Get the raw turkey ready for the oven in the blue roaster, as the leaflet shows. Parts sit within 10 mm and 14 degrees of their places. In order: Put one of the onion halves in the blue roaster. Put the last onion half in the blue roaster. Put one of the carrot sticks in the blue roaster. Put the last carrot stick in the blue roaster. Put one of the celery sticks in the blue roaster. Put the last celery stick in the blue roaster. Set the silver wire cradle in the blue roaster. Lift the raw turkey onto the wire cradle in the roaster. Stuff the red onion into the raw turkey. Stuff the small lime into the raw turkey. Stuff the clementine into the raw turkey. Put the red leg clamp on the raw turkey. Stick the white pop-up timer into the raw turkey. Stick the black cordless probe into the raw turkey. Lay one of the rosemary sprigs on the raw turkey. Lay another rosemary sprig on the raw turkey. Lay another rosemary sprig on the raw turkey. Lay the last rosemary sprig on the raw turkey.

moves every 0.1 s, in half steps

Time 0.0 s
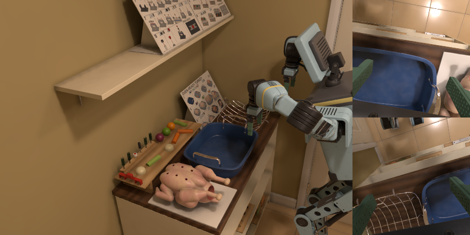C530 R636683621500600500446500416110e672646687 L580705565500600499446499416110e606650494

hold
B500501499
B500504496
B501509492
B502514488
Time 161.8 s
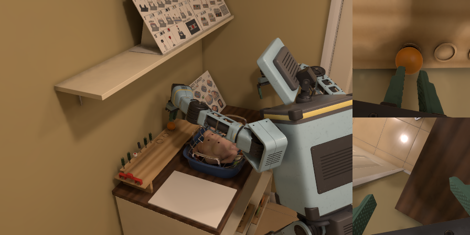C530 R631723689519596479403515484110e680678650 L477738657476596513432493427017e512684576

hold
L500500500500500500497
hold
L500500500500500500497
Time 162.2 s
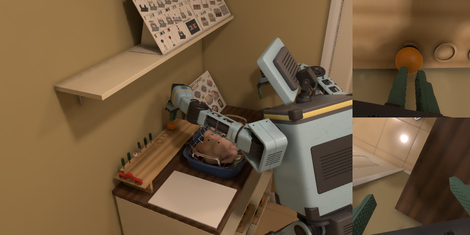C530 R631723689519596479403515484110e680678650 L477738657476596513432493427011e512684576

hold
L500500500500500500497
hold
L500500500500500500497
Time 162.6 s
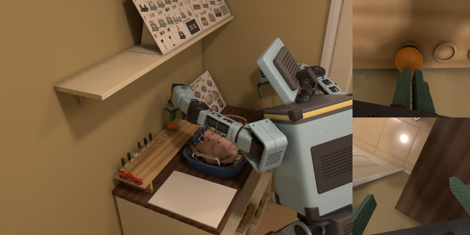C530 R631723689519596479403515484110e680678650 L477738657476596513432493427000e512684576

L502500499501500502532
L504498500502500504500
L504496500504500507540
L507494501506500513534
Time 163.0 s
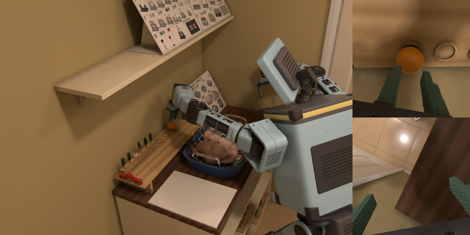C530 R631723689519596479403515484110e680678650 L478737657472595515432492427037e511683574

L509494500506500513526
L509494500506500508500
L504496500504500504500
hold
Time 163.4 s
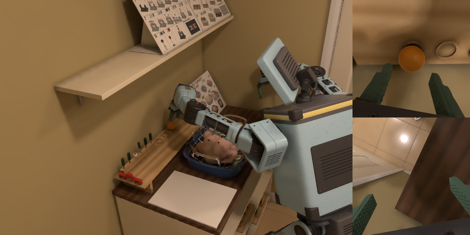C530 R631723689519596479403515484110e680678650 L479736657467593518433491427055e509681571

L500500500
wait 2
L496510502498500501500
L491522504
L486538507
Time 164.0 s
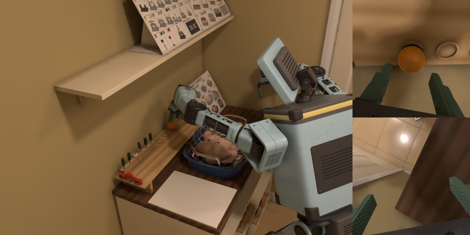C530 R631723689519596479403515484110e680678650 L478739658466592518433490427055e509682572

L482546509
L482544509
L486536507
L491526504
